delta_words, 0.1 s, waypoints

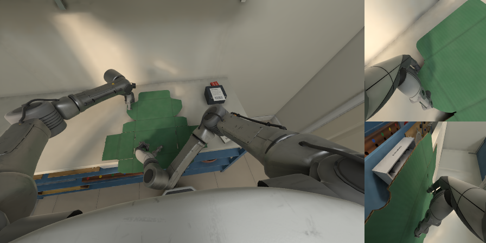R -173 659 278, 18 53 83, -98 0 21, 74, tips 9 -10 133, 16 112 134, 6 48 80, -11 43 71. L -325 651 541, 6 88 -46, 12 -47 -88, 28, tips 15 -20 122, 16 -82 123, 6 -47 81, -11 -44 72. Base. Head -8 56. Camera 1478, 0 83 55, 100 0 0

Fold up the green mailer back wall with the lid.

R down 15 tipaway 0 close 1t500501500i500500500m500500500r500500500 L right 0 tipaway 0 open 1t500501500i500500501m500500500r500500500 B501500500 E500499
